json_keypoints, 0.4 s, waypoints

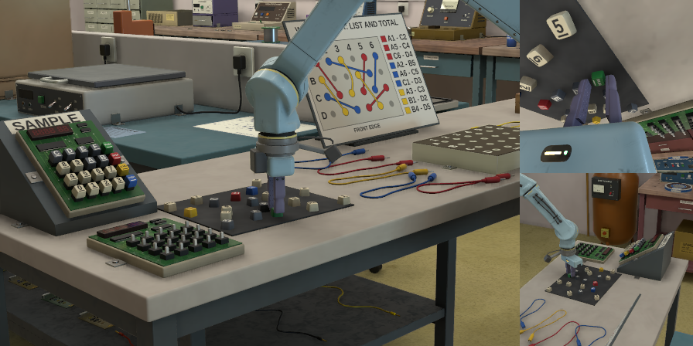R 374 -446 885, 1 0 -100, 47 88 0, 23. Camera 1334 548 1259, -66 -71 -23, -73 68 -2
{"arm": {"points": [372.7, -445.7, 1004.9, 363.4, -465.2, 884.9, 383.9, -426.9, 885.0]}}

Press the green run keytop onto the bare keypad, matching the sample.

{"arm": {"points": [372.1, -446.4, 1003.2, 368.4, -456.1, 883.2, 377.7, -438.0, 883.2]}}
